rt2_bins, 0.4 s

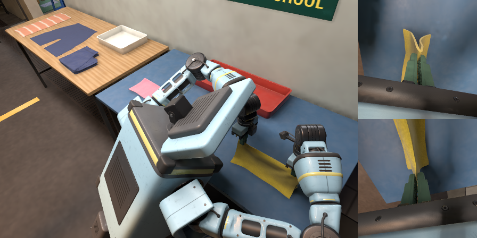R 489 -261 131, 1 0 -100, 95 30 1, 4. L 416 -43 130, 0 0 -100, 96 30 0, 4. Base. Camera -39 -564 945, 24 68 -70, 90 -43 -11

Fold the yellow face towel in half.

0 120 141 146 127 128 135 255 115 140 146 129 128 135 255 128 128 128
